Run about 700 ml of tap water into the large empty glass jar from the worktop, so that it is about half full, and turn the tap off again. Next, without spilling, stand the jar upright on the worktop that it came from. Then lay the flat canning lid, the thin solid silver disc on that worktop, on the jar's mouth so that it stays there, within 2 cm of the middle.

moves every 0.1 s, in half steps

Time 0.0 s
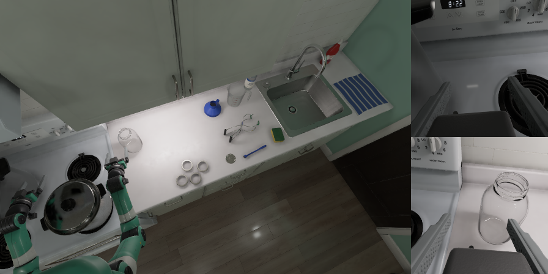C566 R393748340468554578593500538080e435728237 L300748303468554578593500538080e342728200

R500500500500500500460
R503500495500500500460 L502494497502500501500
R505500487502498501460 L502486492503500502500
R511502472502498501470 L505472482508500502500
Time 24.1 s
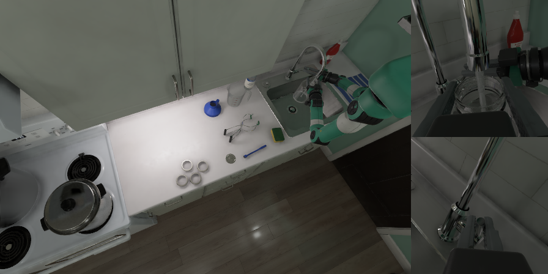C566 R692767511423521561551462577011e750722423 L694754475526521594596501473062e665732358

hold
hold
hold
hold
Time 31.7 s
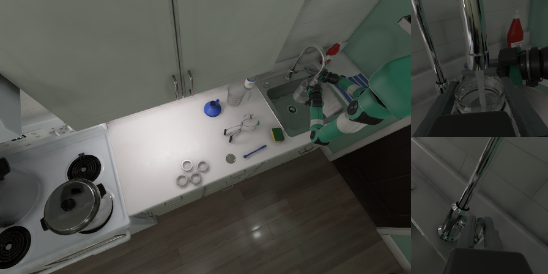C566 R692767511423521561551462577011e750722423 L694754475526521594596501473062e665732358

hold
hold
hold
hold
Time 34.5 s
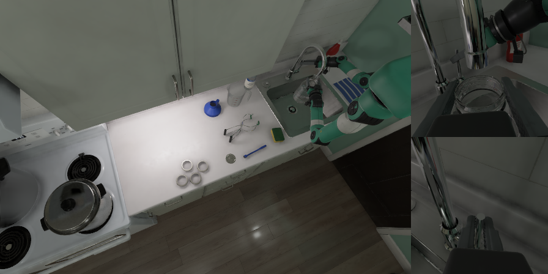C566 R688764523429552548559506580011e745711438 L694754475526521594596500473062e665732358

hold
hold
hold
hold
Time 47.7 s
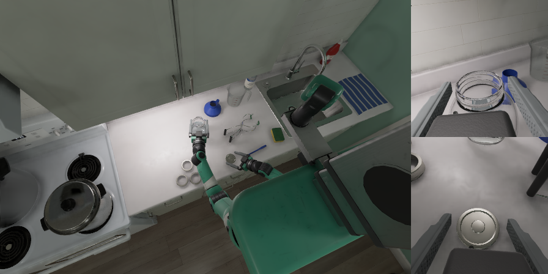C566 R552792347440565547562500579080e634732281 L501748388500521598600501500080e526727273

R496518503 L501496436
R498512499 L499492419
R500508500 L497490411498496499500
L490484403497488498500
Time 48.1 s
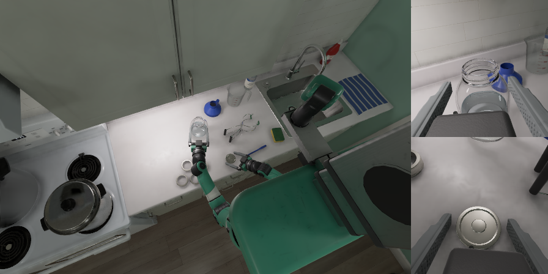C566 R551794347440564547562500579080e633732282 L501747373499522597600501501080e530730261

L483480399495482497500
L476474395494474499500
L472470395491468500500
L471468397491466500500
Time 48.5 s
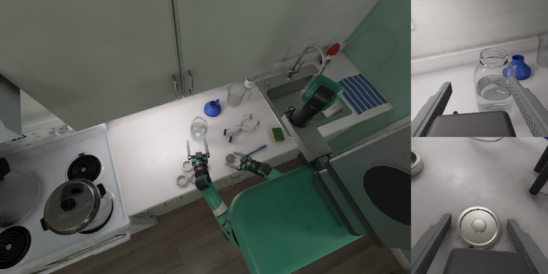C566 R551794347440564547562500579080e633732282 L496742354482527595598500518080e539732246

L471470404492468498500
L479478424494476499500
L484484447496482500500
L490492474
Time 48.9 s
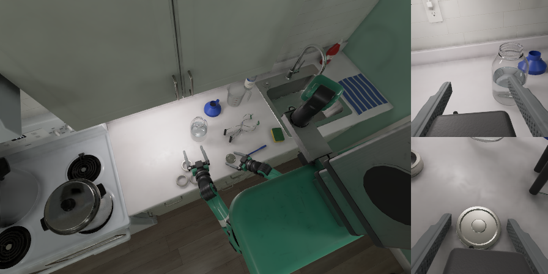C566 R551794347440564547562500579080e633732282 L493738340469531590595501532080e546730236

hold
hold
hold
R500504500500500500497
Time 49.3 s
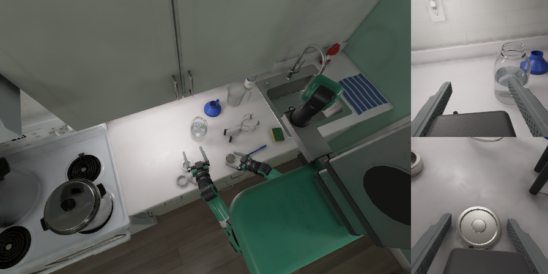C566 R551794347440564547562500579080e633732282 L492738340468531590594501533080e547730236

hold
hold
hold
R500504500498500499497
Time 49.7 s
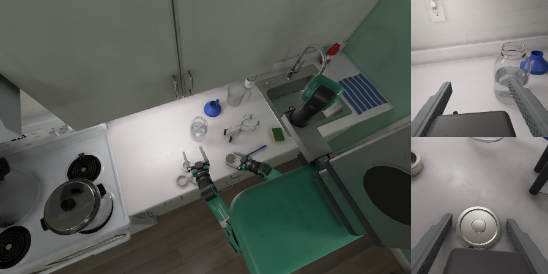C566 R551794347440564547562500579075e633732282 L492738340468531590594501533080e547730236

hold
R500504500500500500497
R500504500500500500500
R500504500500500500497
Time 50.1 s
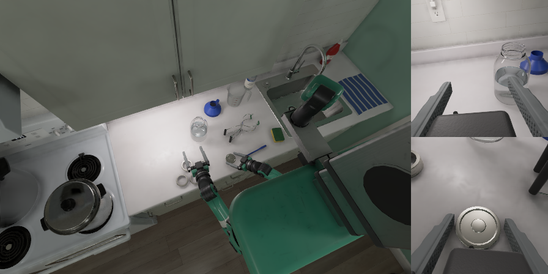C566 R551794347440564547562500579069e633732282 L492738340468531590594501533080e547730236

hold
R500504500498500499497
hold
R500504500498500499497
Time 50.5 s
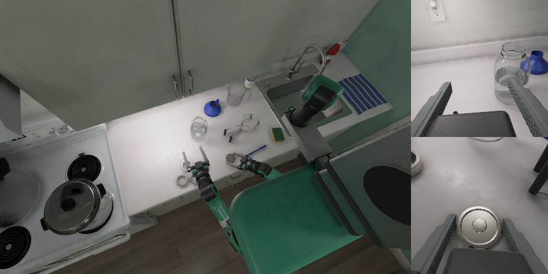C566 R551794347440564547562500579065e633732282 L492738340468531590594501533080e547730236

hold
hold
R498496499
R498486499500500500500
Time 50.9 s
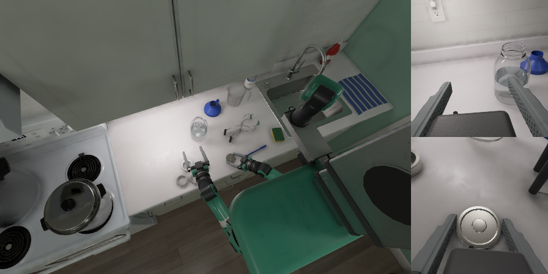C566 R551794347440565547562500579065e633732282 L492738340468531590594501533080e547730236

R496462503502500501500
R493442505503500504500
R483420514507500508500
R472406521511500513500
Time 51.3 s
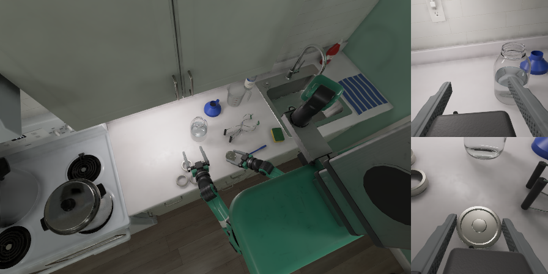C566 R549782348438561549562500579065e634732281 L492738340468531590594501533080e547730236

R466398529514500517500
R459396532513500519500
R452400540512500516500
R443408544509500512500
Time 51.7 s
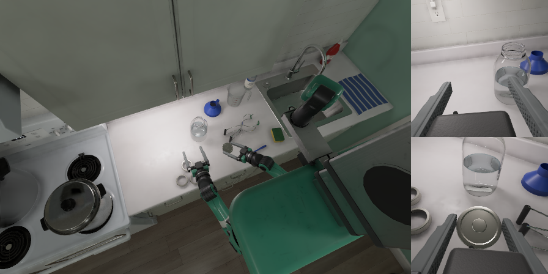C566 R542763355432551553562500579065e632732283 L492738340468531590594501533080e547730236

R437418552507500508500
R430426555505500507500
R428430558
R429432557503502504500
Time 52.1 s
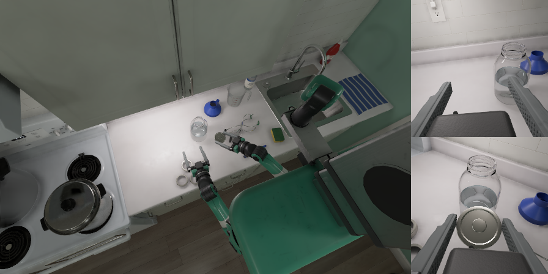C566 R529750365430546555562500579065e620731292 L492738340468531590594501533080e547730236

R433432554503502504500
R438438550
R451452539
R466468527502500501500
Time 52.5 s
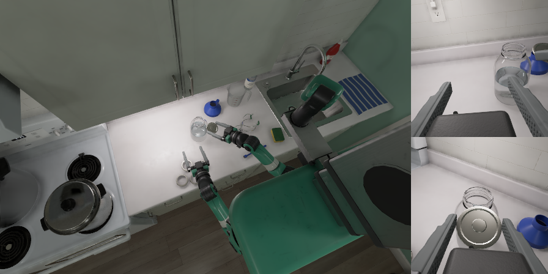C566 R518739374430545556563500578065e608726302 L492738340468531590594501533080e547730236

R483484514
hold
hold
hold
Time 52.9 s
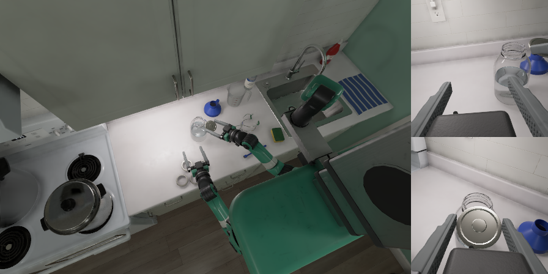C566 R517738375430544556563500578065e606725304 L492738340468531590594501533080e547730236

R494502503498500499500
R484504512497500496500
R469506522495500493500
R457508531492498489500
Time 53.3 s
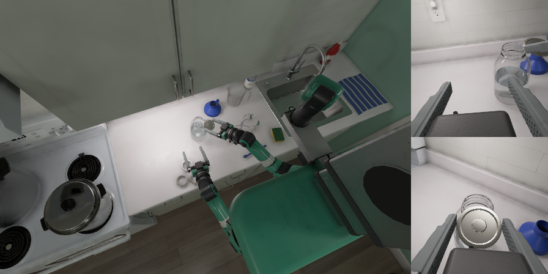C566 R513739378431548555563500578065e603723306 L492738340468531590594501533080e547730236

R447510537489498487500
R444510542489500487500
R449514538487500486500
R457516531490500485500
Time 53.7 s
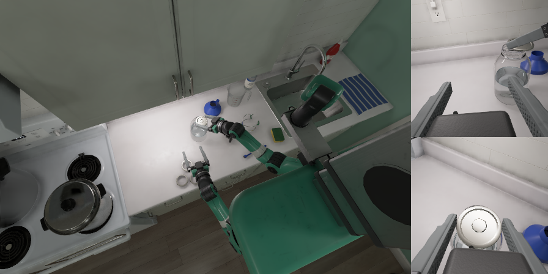C566 R503741385435557551562500579065e592714315 L492738340468531590594501533080e547730236

R472516521489500487500
R484516512492500489500
R493514505493500492500
R496512503
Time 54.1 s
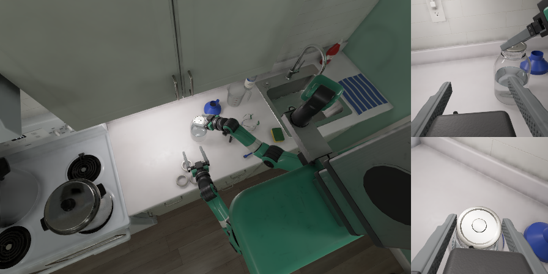C566 R500744388439564548562500579065e585706320 L492738340468531590594501533080e547730236

R497506501497500496500
hold
hold
hold
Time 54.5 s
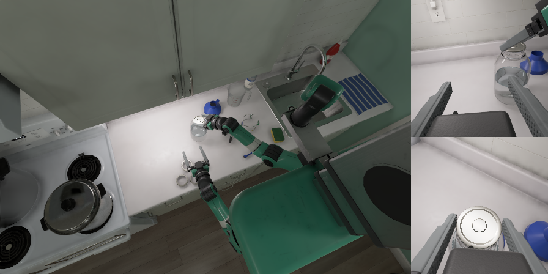C566 R500744388440565547562500579065e585705321 L492738340468531590594501533080e547730236

R501502498500500500515
hold
hold
hold
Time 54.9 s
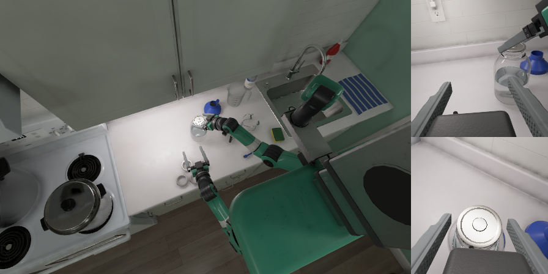C566 R500745388440565547562500579080e585705321 L492738340468531590594501533080e547730236

R503498499502500501500
R510494494503500504500
R520490484507500508500
R533484475510500515500
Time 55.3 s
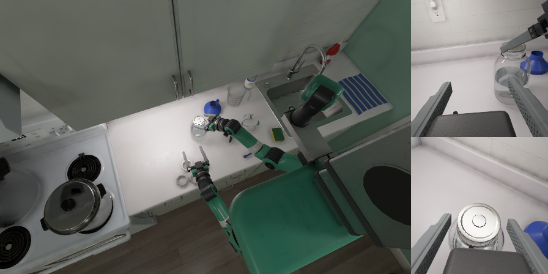C566 R502743386438561549562500579080e587708319 L492738340468531590594501533080e547730236

R548484463514500517500
R561484452514500517500
R572486444512500516500
R581488438510500515500
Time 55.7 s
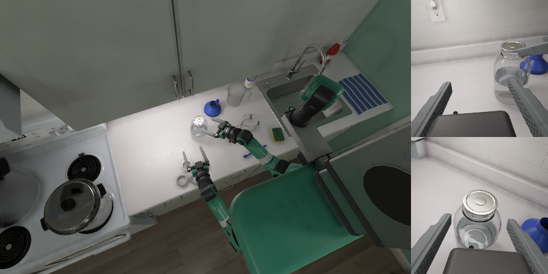C566 R514740377432551553562500578080e600721308 L492738340469531590594501533080e547730236

R584490437511500513500
R581494438509500512500
R566496448508500511500
R549496461505500507500
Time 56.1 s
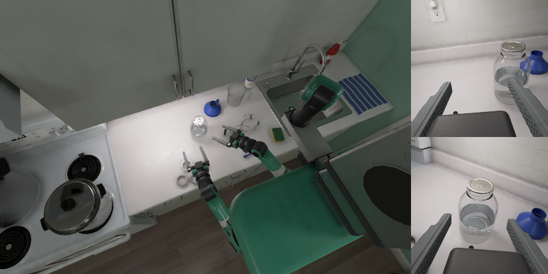C566 R528739366429543556562500578080e616730296 L492738340469531590594501533080e547730236

R529498477504500505500
R513498489
hold
hold
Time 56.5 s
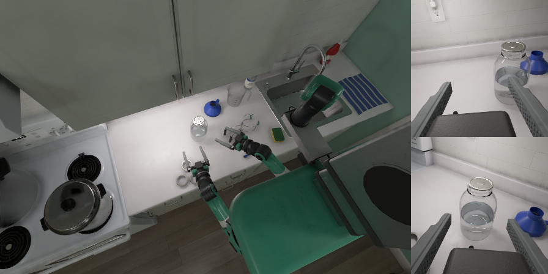C566 R530739364428541557562500578080e620731292 L492738340468531590594501533080e547730236

hold
hold
hold
hold
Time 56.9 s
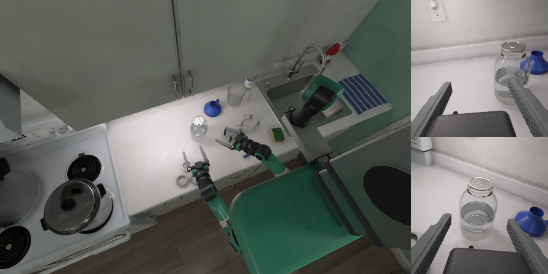C566 R530739364428541557562500578080e620731292 L492738340468531590594501533080e547730236

hold
hold
hold
hold
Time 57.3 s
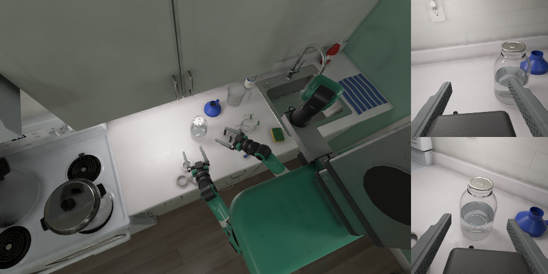C566 R530739364428541557562500578080e620731292 L492738340468531590594501533080e547730236

done
